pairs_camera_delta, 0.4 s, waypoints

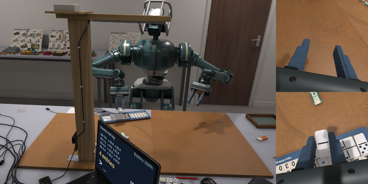R -105 89 1300, 7 94 -32, -99 2 -15, 24. L 311 58 1247, -51 80 -32, -77 -25 59, 44. Base. Camera 646, 3 -93 -36

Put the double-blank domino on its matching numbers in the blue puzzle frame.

R: position x=+23 y=+3 z=+47 rotation rx=+0.1 ry=-5.8 rz=-2.2 grip=-3 | L: position x=+0 y=+0 z=+0 rotation rx=-0.1 ry=+0.0 rz=+0.1 | base forward=+0 left=+0 turn_left=+0.0
